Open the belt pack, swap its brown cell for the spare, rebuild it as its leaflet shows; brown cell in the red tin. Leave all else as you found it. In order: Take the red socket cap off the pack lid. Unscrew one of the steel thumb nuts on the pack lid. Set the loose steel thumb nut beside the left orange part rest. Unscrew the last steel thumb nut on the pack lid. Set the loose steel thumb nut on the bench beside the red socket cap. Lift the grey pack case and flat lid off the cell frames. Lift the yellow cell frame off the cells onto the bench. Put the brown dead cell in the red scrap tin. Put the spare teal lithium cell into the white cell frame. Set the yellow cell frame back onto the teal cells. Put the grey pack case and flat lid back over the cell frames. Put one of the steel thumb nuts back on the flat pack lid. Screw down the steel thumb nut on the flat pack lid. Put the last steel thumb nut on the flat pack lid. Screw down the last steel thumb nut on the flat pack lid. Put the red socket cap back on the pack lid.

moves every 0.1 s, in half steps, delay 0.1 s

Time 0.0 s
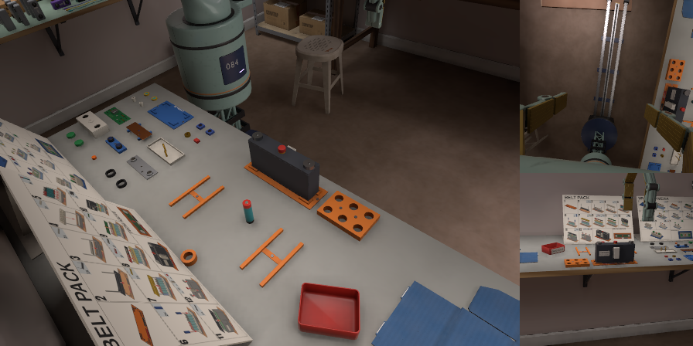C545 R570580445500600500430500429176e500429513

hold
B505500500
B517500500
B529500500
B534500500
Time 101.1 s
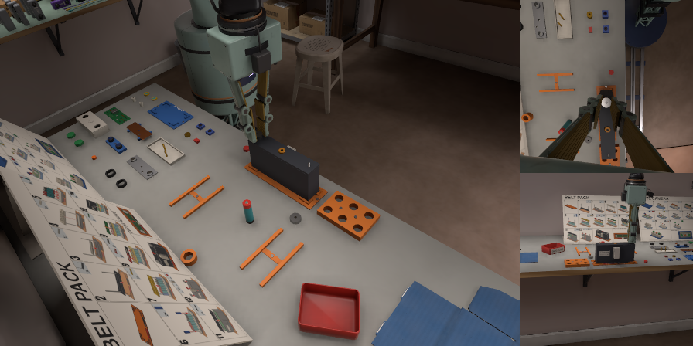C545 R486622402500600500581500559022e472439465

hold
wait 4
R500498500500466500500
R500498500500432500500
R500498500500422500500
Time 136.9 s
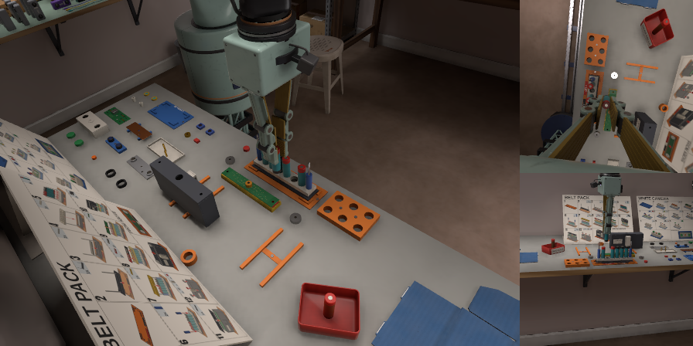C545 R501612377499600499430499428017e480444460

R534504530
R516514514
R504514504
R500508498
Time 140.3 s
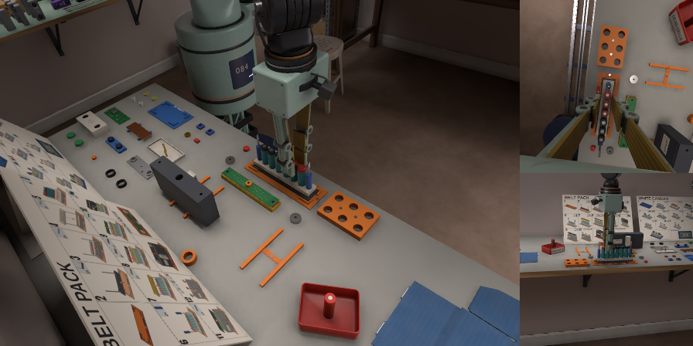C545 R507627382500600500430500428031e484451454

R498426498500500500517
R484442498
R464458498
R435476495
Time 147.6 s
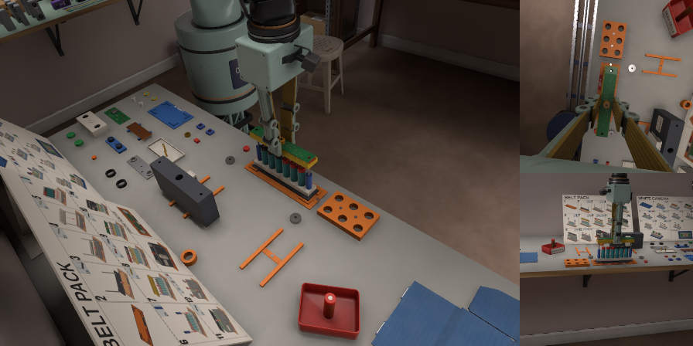C545 R500621388500600500430500428031e480445459

R500508500
R500508500
R500508500
R500506500
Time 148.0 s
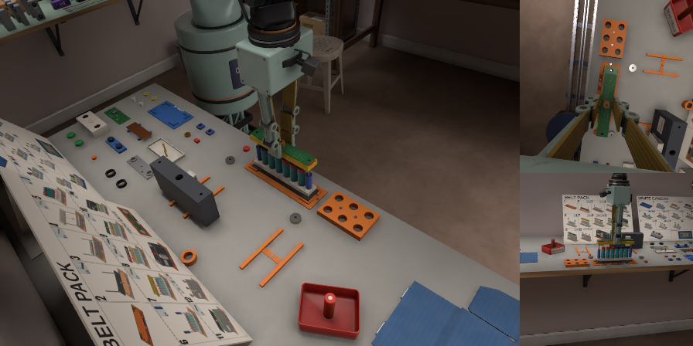C545 R500623388500600500430500428031e480445458

hold
R500502502
hold
R500502500
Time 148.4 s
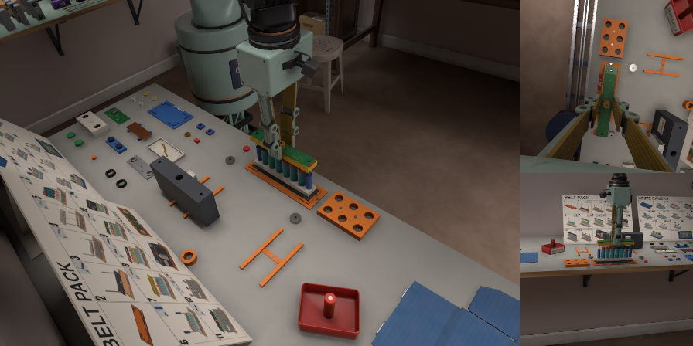C545 R500624389500600500430500428031e480446458

R498502498
R500502498
R502500498
hold
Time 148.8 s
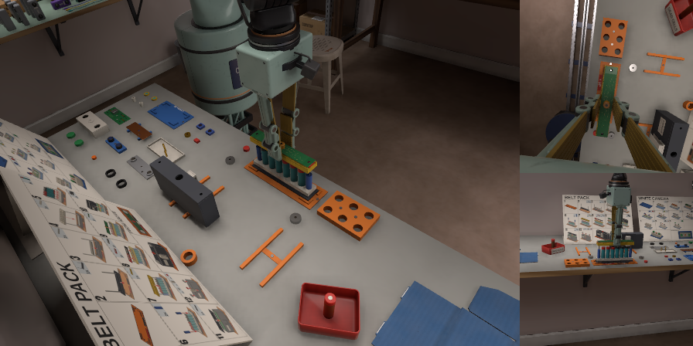C545 R500624388500600500430500428031e480446458

R502500500
R500504500
R500506500
R498508502
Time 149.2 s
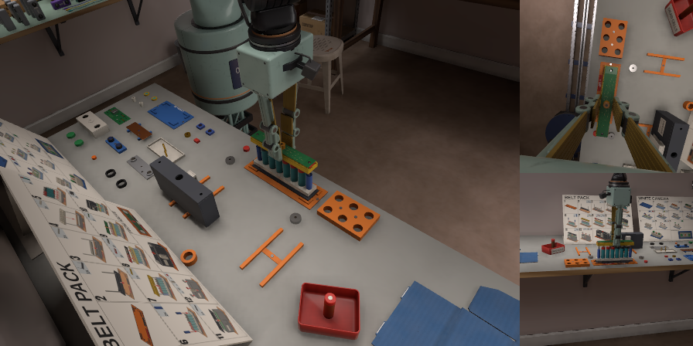C545 R500625388500600500430500428031e480446457

R500510502
R500510500
R500510500
R500510500
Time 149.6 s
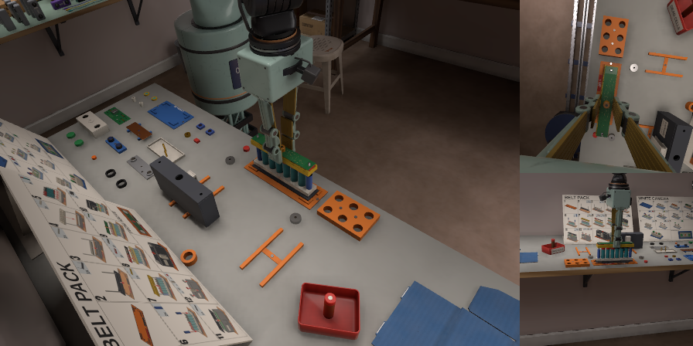C545 R500627388500600500430500428031e481448456

R500510500
R500510500
R500510500500500500515
hold
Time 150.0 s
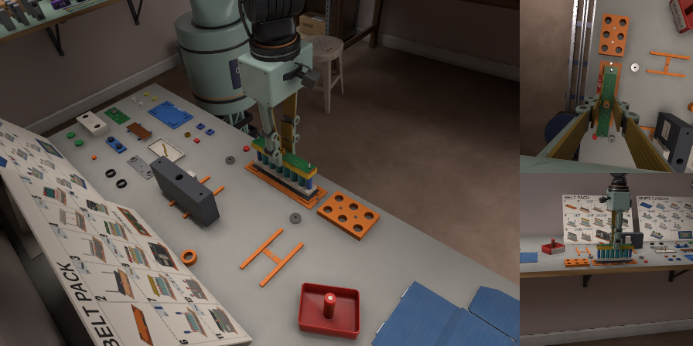C545 R500629388500600500430500428033e481449454

hold
hold
hold
hold
R500476500
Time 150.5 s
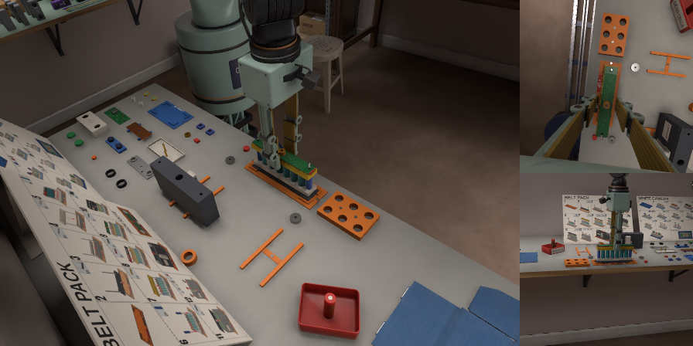C545 R500630388500600500430500428046e481449454

R500452500
R500438500
R496444498500500500508
R479454494
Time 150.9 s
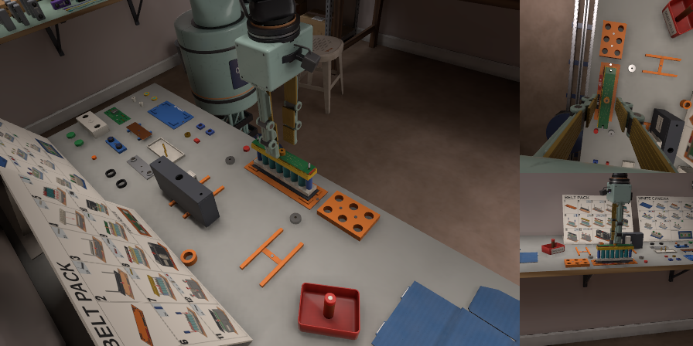C545 R500619388500600500430500428046e480444460

R456468489
R429480480
R407484476
R396488474
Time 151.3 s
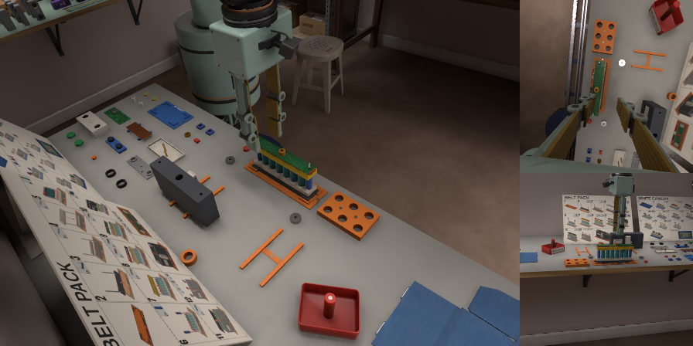C545 R489612385500600500430500428054e473441463

R396492474
R396496474
R394500474
R394506472
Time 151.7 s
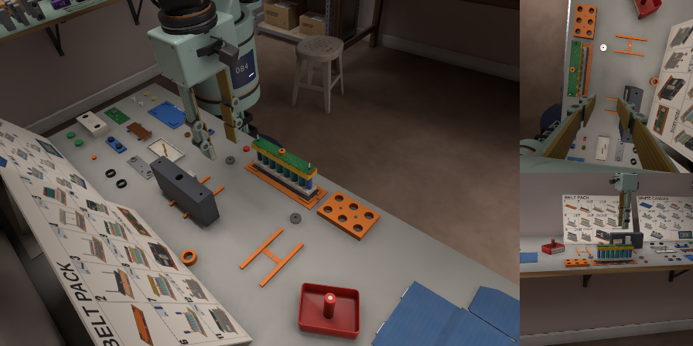C545 R463611378502600501430502428054e456441460

R398510473
R417516477
R440522485
R469522491
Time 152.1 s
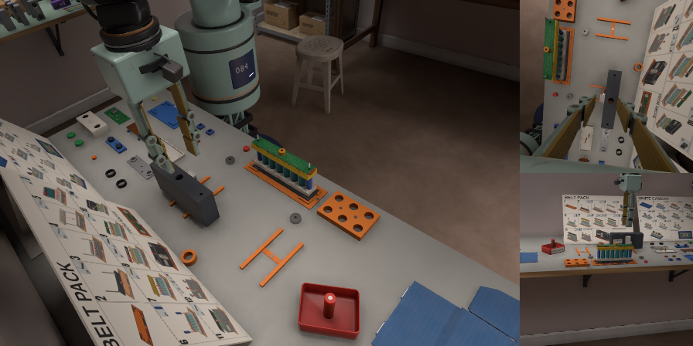C545 R444614374502600501430502428054e446445455

R492516497
hold
R502502500
hold
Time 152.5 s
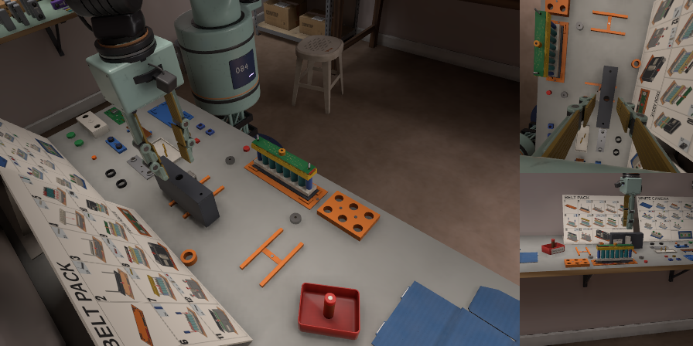C545 R443616373501600500430501428054e446446454

hold
hold
R500520500
R498540500
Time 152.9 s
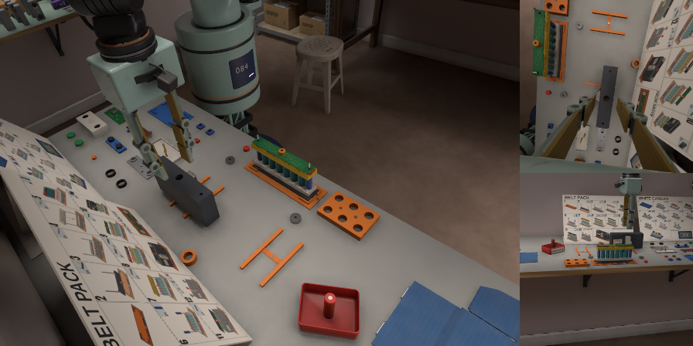C545 R443617373500600500430500428054e446446453

R498548500
R500540500
R500522500
R500508500
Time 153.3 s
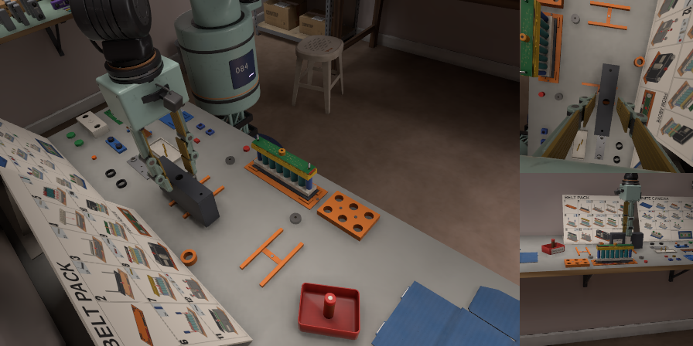C545 R443626373500600500430500428054e446451448

hold
R500500500500498500480
hold
R500500500500500500500
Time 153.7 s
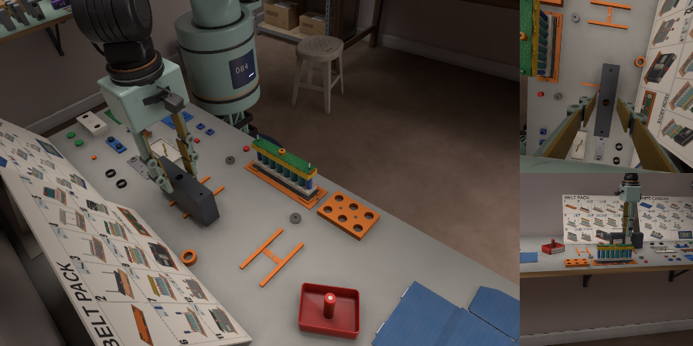C545 R443626373500600500431500428054e446451448

hold
hold
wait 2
R500500500500500500493
R500500500500500500504
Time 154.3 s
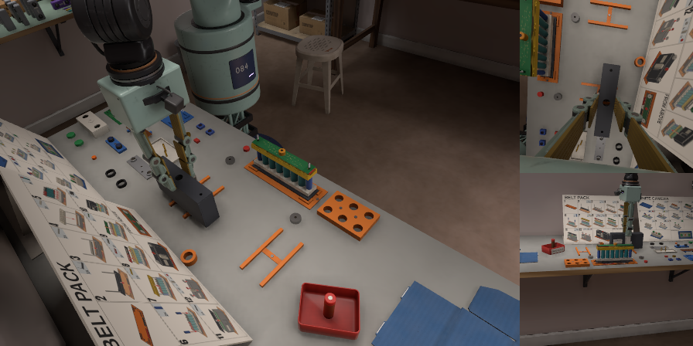C545 R443626373500600500431500428039e446451448

hold
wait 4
R500490500
R502478502
R517462504
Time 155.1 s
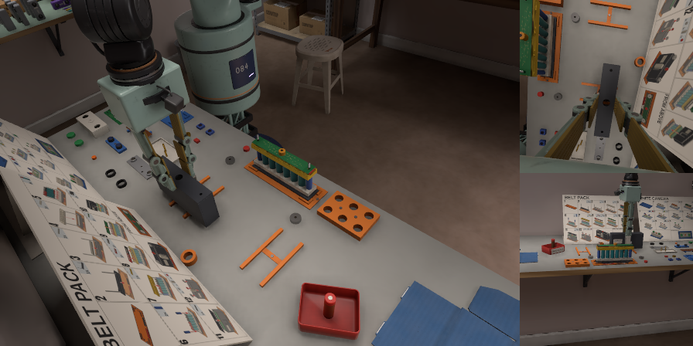C545 R443626373500600500431500428039e446450449

R533450508
R556444514
R574446518
R583454521
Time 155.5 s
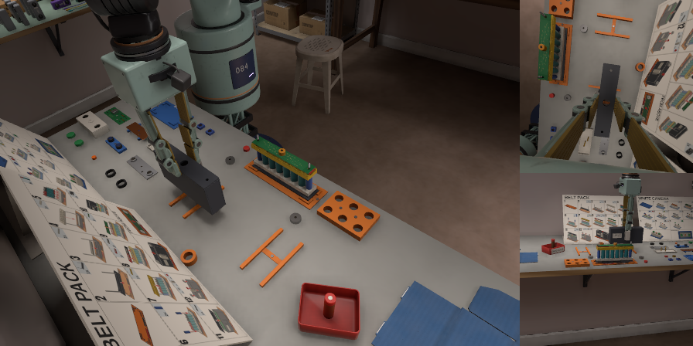C545 R450615375500600500431500428039e450444456

R585458522
R587462522
R589464522
R589468522
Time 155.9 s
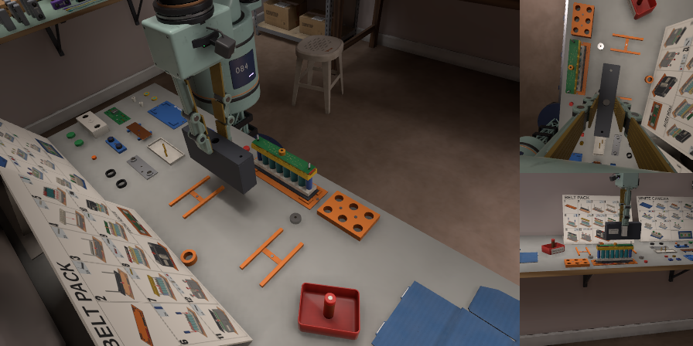C545 R471605381499600500431499428039e463437466

R589472524
R589476524
R587480522
R573492518
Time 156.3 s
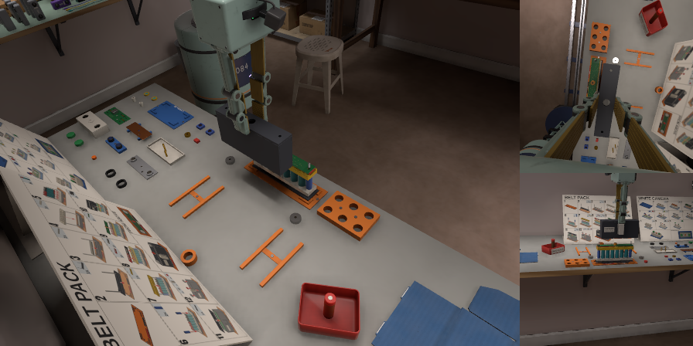C545 R491599386499600500430499428039e473434472

R554504512
R529512507
R508514501
hold
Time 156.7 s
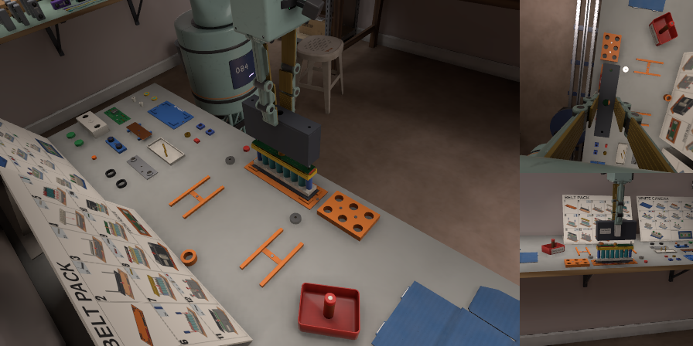C545 R501600388499600500431500428039e477435471

hold
hold
hold
hold
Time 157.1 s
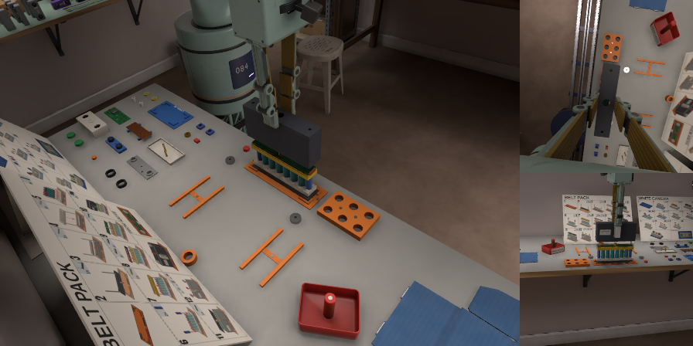C545 R500601388500600500431500428039e476435471

R500520502
R500538502
R500532500
hold
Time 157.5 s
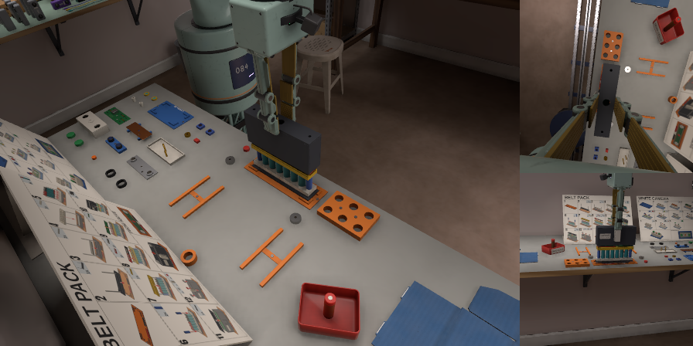C545 R500606388500600501431500428039e477438468

hold
hold
R500500500
R500504500
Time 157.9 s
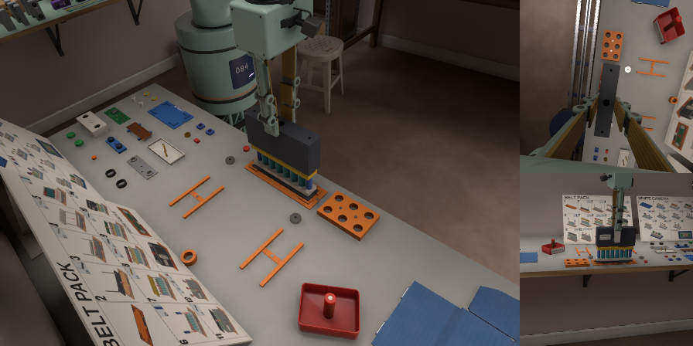C545 R500606388500600500431500428039e477438468

R500508500
R500510500
R500510500
R500510500
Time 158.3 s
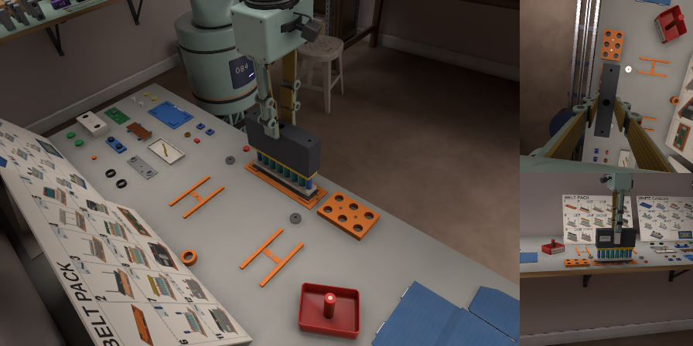C545 R500608388500600500431500428039e477439467

R500510500
R500510500
R500510500
R500510500
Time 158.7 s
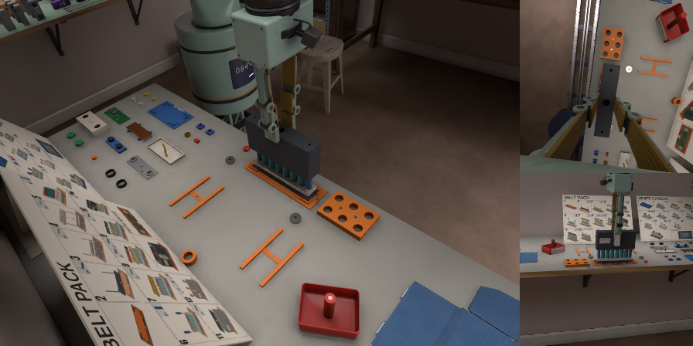C545 R500611388500600500431500428039e478440465

R500510500
R500510500
R500510500
R500510500
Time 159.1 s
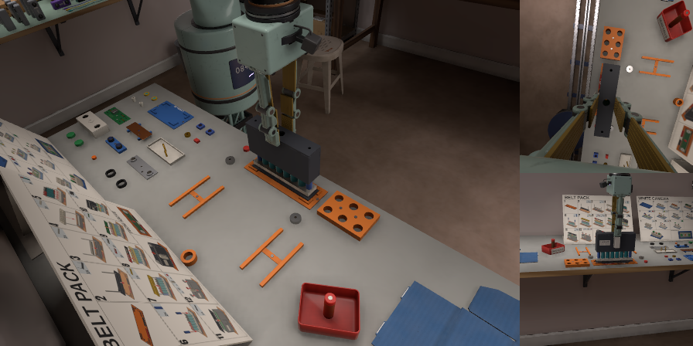C545 R500613388500600500431500428039e478441464

R500510500
R500510500
R500510500
R500508502
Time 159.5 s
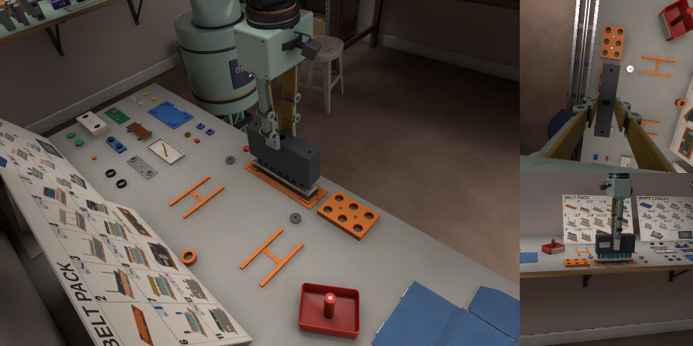C545 R500616388500600500431500428039e479442462

R500508502
R500510500
R500510498
R500510500
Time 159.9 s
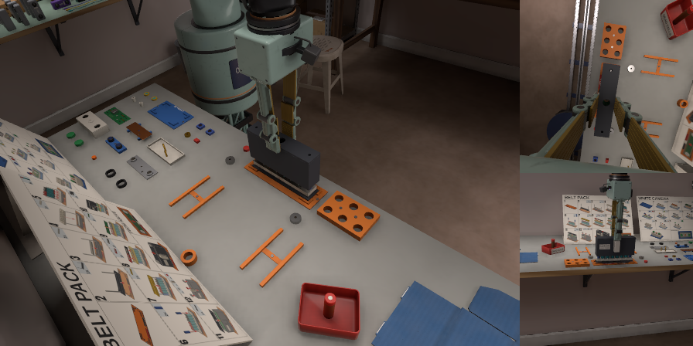C545 R500618388500600500431500428039e479443461

R500510500
R500510500
R500510500
R500510500
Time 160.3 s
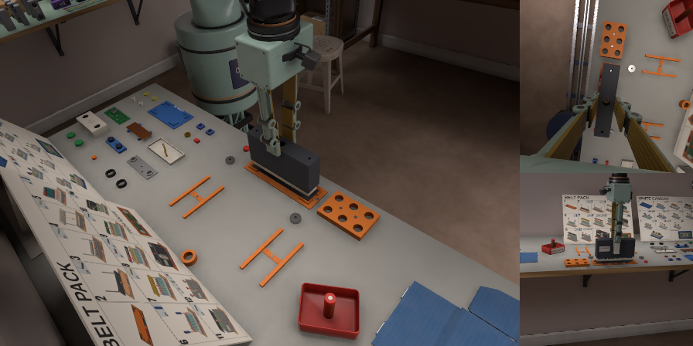C545 R500621388500600500431500428039e480444460

R500510500
R500508500
R500506500
R500508500
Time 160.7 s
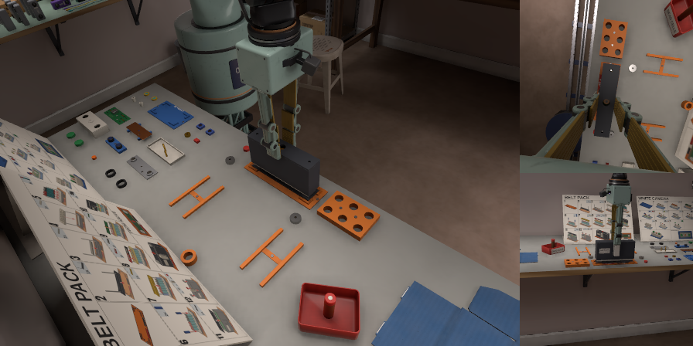C545 R500623388500600500431500428039e480445459

R500508500
R500508500
R500506500
R500506500
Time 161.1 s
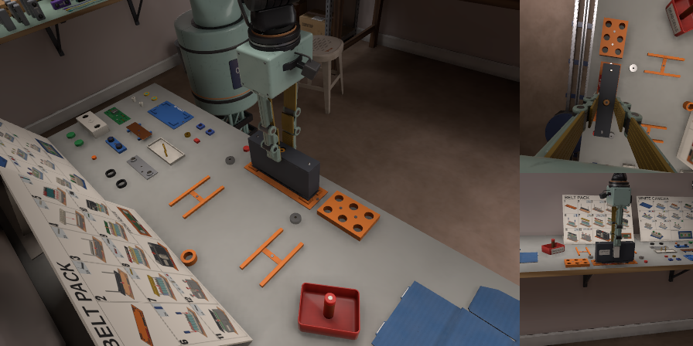C545 R500625388500600500431500428039e480446457

R500504502
hold
R498500500
hold
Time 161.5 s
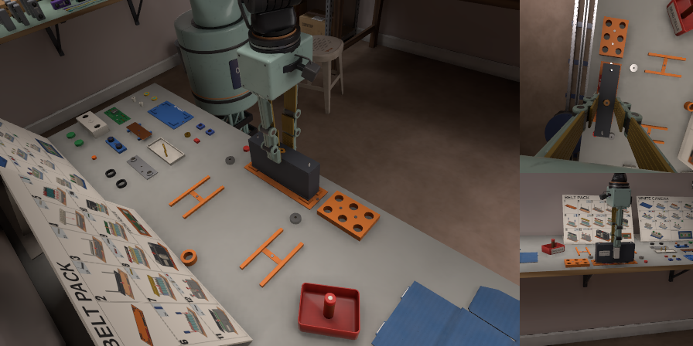C545 R500625388500600500431500428039e480447457

R500500498
hold
R502500500
hold
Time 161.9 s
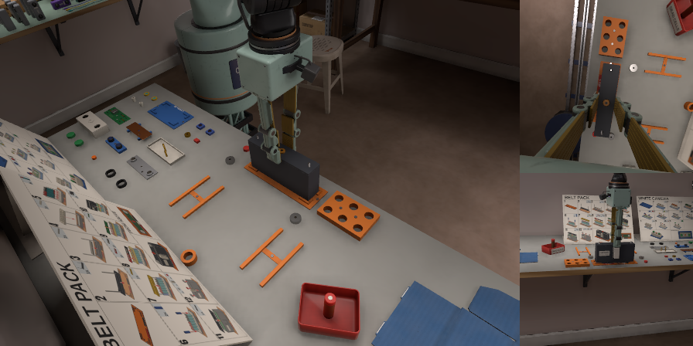C545 R500626388500600500431500428039e480447457

R500500500500500500515
hold
hold
hold
